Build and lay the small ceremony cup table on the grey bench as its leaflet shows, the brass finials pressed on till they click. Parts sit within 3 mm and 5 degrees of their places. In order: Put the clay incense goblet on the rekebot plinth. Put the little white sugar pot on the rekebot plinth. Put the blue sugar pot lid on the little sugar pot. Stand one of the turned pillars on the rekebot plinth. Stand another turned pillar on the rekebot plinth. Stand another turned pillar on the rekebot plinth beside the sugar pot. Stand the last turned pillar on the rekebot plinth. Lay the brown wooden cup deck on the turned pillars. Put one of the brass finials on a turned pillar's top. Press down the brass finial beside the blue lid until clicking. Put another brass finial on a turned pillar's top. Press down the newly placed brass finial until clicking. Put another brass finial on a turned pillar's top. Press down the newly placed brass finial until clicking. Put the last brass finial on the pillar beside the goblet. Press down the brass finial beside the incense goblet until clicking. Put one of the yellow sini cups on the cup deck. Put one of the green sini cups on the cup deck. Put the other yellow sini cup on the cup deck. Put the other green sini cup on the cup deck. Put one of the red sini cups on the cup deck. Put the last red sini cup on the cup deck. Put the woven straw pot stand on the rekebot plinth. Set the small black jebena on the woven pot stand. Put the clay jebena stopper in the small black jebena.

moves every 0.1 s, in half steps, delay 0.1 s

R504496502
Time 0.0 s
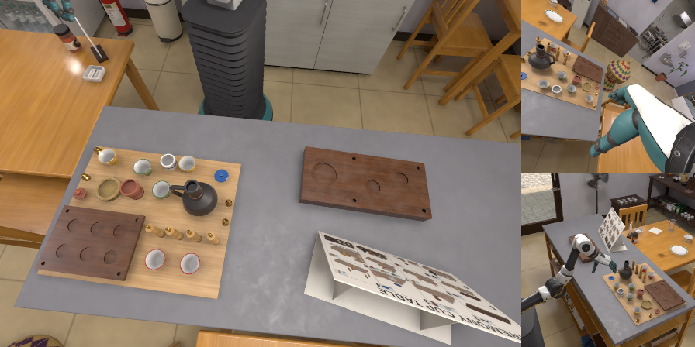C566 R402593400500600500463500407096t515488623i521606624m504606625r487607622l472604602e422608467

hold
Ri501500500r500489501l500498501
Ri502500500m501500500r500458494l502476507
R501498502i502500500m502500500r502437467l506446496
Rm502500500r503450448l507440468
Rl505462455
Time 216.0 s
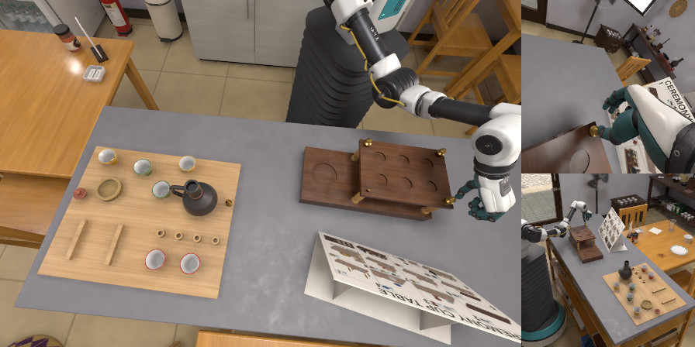C566 R644651296500600500556500417033t515523624i524570625m506571625r490540566l478540559e608638382

R500502503
R501508502
R501516502
R501518502
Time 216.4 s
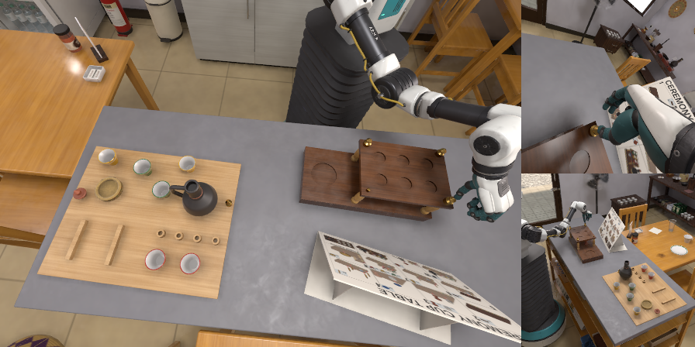C566 R644652296500600500556500417033t515523624i524570625m506571625r490540566l478540559e607639383

R501520504
R501528504
R501530502
Rt501500501
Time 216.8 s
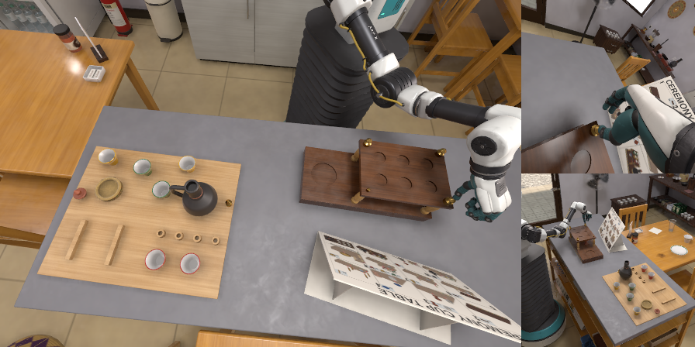C566 R644653296500600499556499417032t514524623i524570625m506571625r490540566l478540559e607639383

hold
hold
R501506502t502499501
R500484503
R487466503t502499501
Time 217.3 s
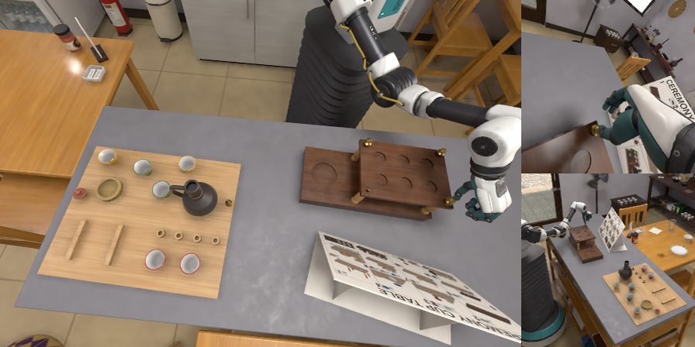C566 R644652296499600501556501417032t515524624i524570625m506571625r490540566l478540559e607638382

R465454505497500500500t501499501
R430462512497500503500t499500500
R402480515495500504500
R388494514497502505500
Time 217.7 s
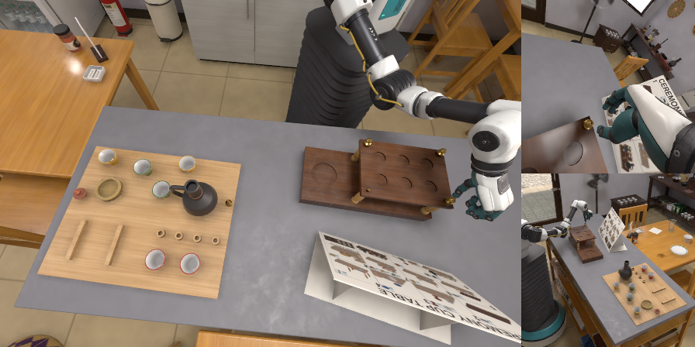C566 R635646297499600499556500417033t516523625i524570625m506571625r490540566l478540559e602641381

R392498513497502505500
R414498511
R439498508500500503500
R468496505500500503500
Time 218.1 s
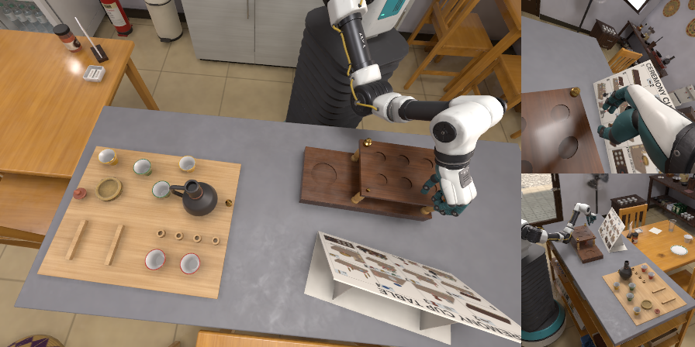C566 R615647298496600497555500416032t515523625i524570625m506571625r490540566l478540559e590648380

hold
hold
hold
B498499500
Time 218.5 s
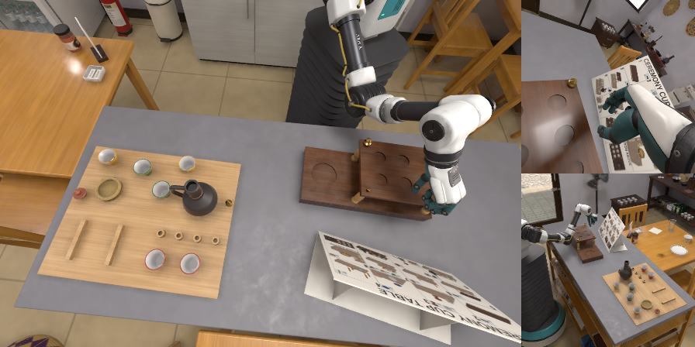C566 R612647299495600497555500416032t515523625i524570625m506571625r490540566l478540559e589648379

B494494500
B487488500
B479482499
B473477499
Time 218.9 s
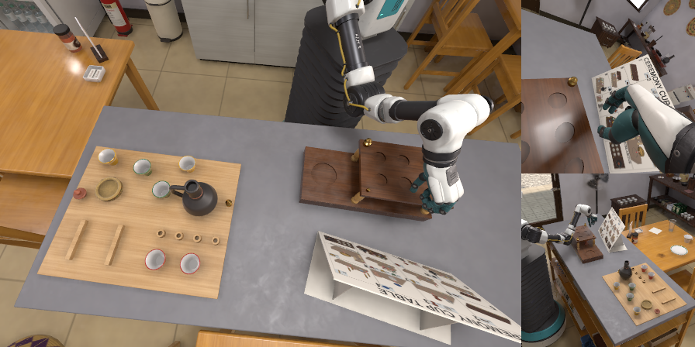C566 R607647301495600497555501416032t515523625i524570625m506571625r490540566l478540559e583648382

B468472499
B465469499
B463468499
B463468499
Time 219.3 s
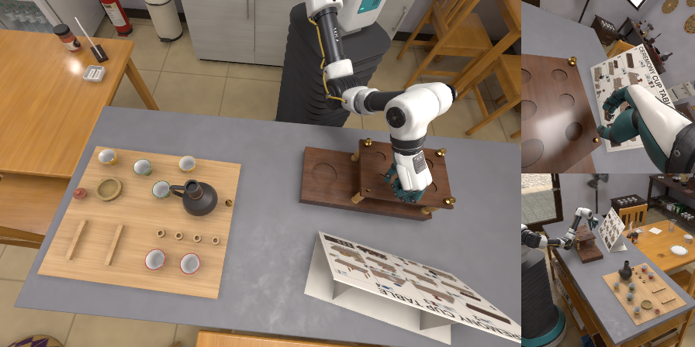C566 R590646308495600497555500416032t515523625i524570625m506571625r490540566l478540559e565648390

B464468499
B467471499
B472475499
B477480499
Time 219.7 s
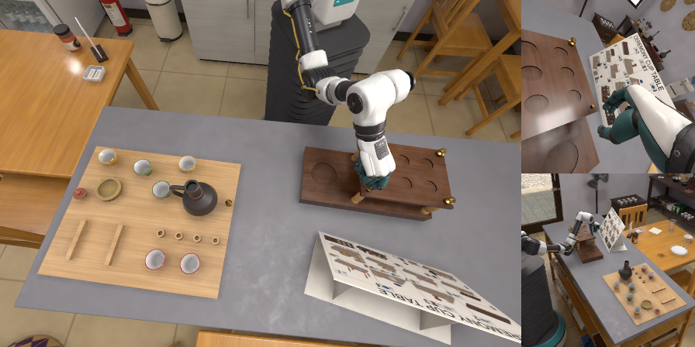C566 R572646316495600497554500416032t515523625i524570625m506571625r490540566l478540559e549648397

B484486500
B491492500
hold
hold
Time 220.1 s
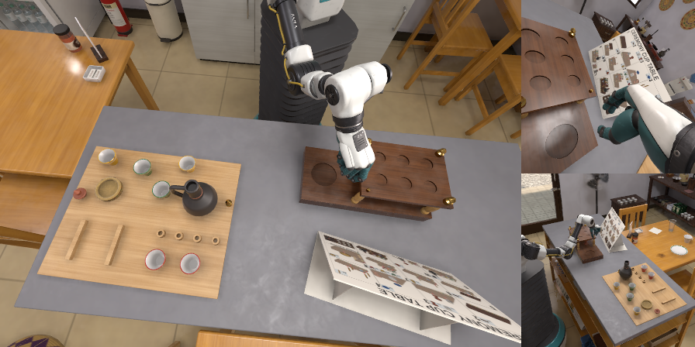C566 R565646319495600497554500416032t515523625i524570625m506571625r490540566l478540559e543648400

hold
hold
hold
hold
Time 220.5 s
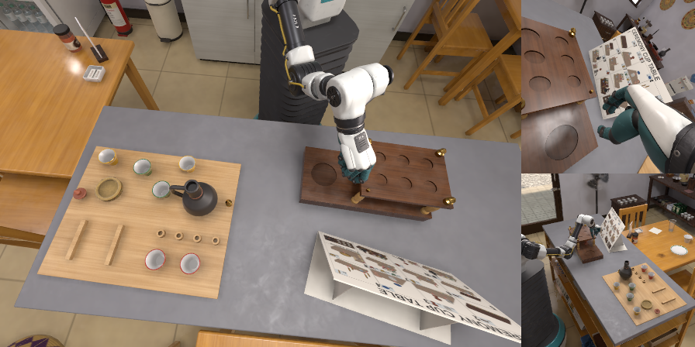C566 R566647319495600497554500416032t515523625i524570625m506571625r490540566l478540559e543648400

hold
hold
hold
hold
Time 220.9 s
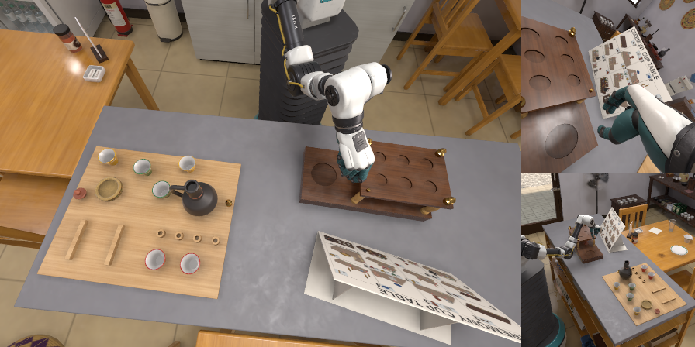C566 R565647319495600497554500416032t515523625i524570625m506571625r490540566l478540559e543648400

hold
R477502500498500501500
R452512498
R420522493498502504500
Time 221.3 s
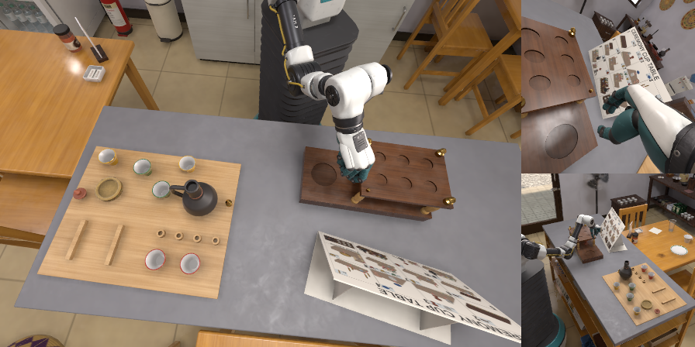C566 R561648319494600496554500416032t515523625i524570625m506571625r490540566l478540559e539649400

R401526492497502505500
R389530489497502505500
R387532491497502505500
R389534489497502505500
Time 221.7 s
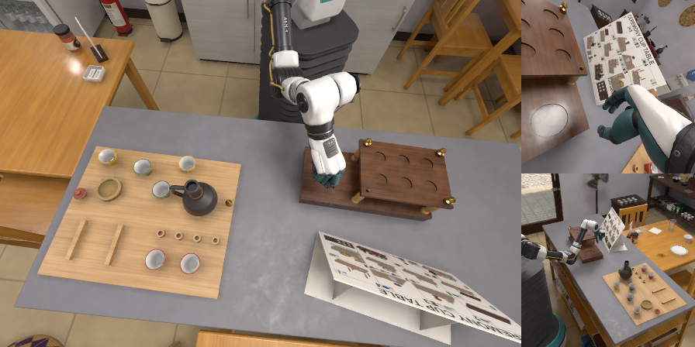C566 R541654316491599495553500415032t515523625i524570625m506571625r490540566l478540559e521653400

R390536491495502507500
R390540491495502507500
R390542491497502505500
R392546490497502505500
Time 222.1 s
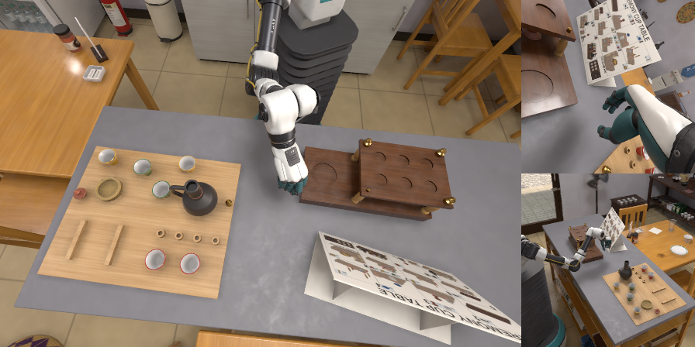C566 R521661314487599492552500415032t515523625i524570625m506571625r490540566l478540559e502655404

R393546489497502505500
R394550490497502505500
R396550492497502505500
R396552492495502507500
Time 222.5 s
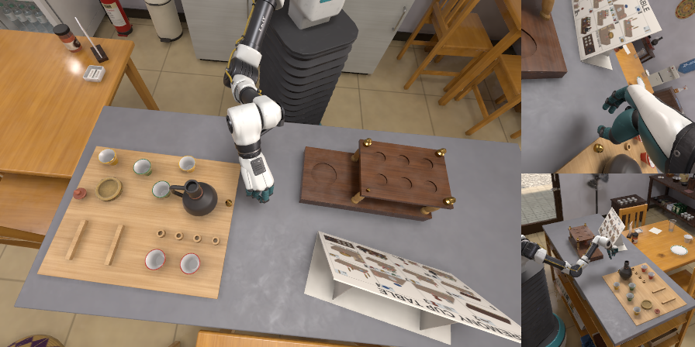C566 R500671311484598491551501414032t515523625i524570625m506571625r490540566l478540559e486653409

R406548491
R431544494
R460536499497500503500
R486522501
